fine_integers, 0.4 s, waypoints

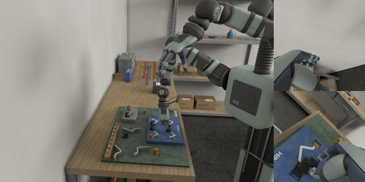R 299 -337 929, -17 -3 -98, 54 84 -12, 5, tips 13 26 104, 13 50 105, 6 38 53, -8 36 47. L 567 58 1415, 0 0 -100, -100 0 0, 81, tips 13 10 103, 18 -89 104, 3 -89 105, -11 -90 102. Base. Camera 951 604 1613, -40 -84 -38, -90 43 2
29896,-33742,92905,-8495,-28580,1224,487,1259,2634,10438,1343,4994,10511,555,3768,5297,-812,3579,4693,56672,5802,141482,-22214,22213,42,8060,1262,1029,10332,1775,-8900,10427,334,-8949,10526,-1056,-9013,10209,0,0,0

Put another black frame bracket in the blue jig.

28480,-34996,92687,-7431,-28699,1215,0,1459,3833,10138,1507,3936,10134,554,3769,5286,-810,3582,4685,56685,5798,141479,-22213,22210,30,8060,1261,1029,10332,1776,-8900,10427,335,-8949,10526,-1057,-9013,10209,-25,-11,-3
